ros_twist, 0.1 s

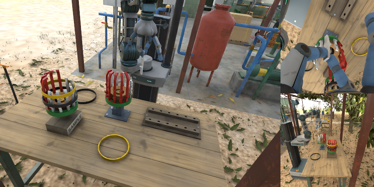R 397 88 395, 0 1 -100, 97 -24 0, 2, tips 0 -11 157, 98 0 155, 0 10 157, -97 0 156. Base. Camera 1211 314 714, -80 -21 -56, -32 94 10

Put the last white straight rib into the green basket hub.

twist: {linear: {x: 0.075, y: -0.243, z: 0.084}, angular: {x: 0.02, y: 0.02, z: -0.64}}
gripper: {position: 0.000}
thumb: {thumb_x: 0.000, thumb_y: 0.000, thumb_z: 0.000}
index: {index_x: 0.000, index_y: 0.000, index_z: 0.000}
middle: {middle_x: 0.000, middle_y: 0.000, middle_z: 0.000}
ring: {ring_x: 0.000, ring_y: 0.000, ring_z: 0.000}
cmd_vel: {linear: {x: 0.000, y: 0.000}, angular: {z: 0.00}}
